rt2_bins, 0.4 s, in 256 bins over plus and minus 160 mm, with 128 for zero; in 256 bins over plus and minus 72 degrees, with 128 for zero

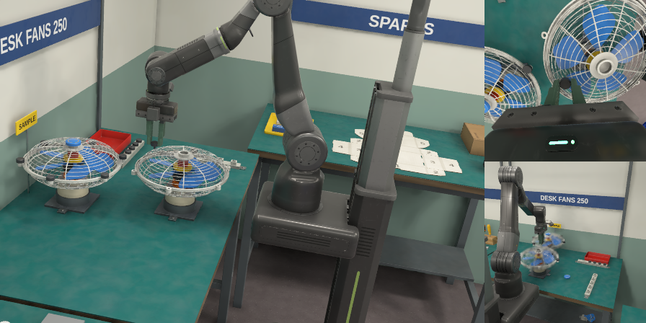R 494 19 219, 0 0 -100, -100 1 0, 21. Base. Camera 60 1593 865, 10 -92 -39, -98 -15 12

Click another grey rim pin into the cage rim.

0 86 193 121 128 128 128 255 128 128 128
